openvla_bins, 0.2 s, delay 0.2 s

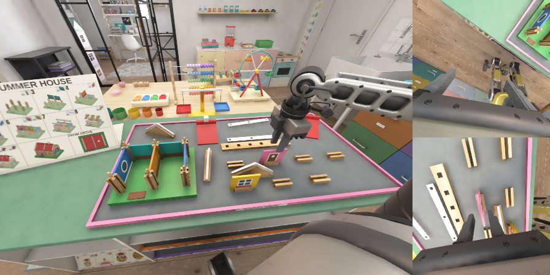R 240 24 468, 0 75 67, 13 66 -74, 30. L -378 114 53, 0 74 67, 91 -28 32, 110. Base. Head -25 42. Camera 438, 0 -74 -67

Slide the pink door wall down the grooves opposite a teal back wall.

128 143 141 128 128 128 70 128 128 128 128 128 128 255 128 128 128 128 128
